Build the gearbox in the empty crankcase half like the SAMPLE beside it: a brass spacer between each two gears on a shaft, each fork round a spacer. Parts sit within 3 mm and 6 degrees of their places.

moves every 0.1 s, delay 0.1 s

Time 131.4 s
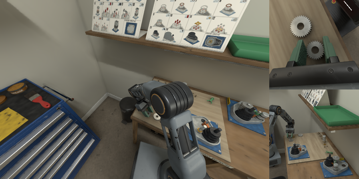C546 R523645326551571451431500428039e524555290

R502493499500499500490
R506483497500499500490
R517477492500498500500
R532477486500497500500
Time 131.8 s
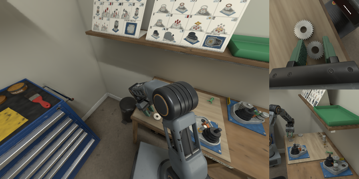C546 R526640325552571452432500427038e525553288

R541478483500496500500
R544479481500495500500
R544480481500495499500
R544480481500495499500
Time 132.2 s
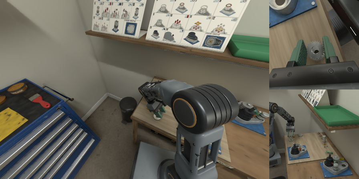C546 R543631317554571455437500422038e534544276

R545480481500495499500
R544481481500495499500
R545482481500494499500
R546482481500494500500
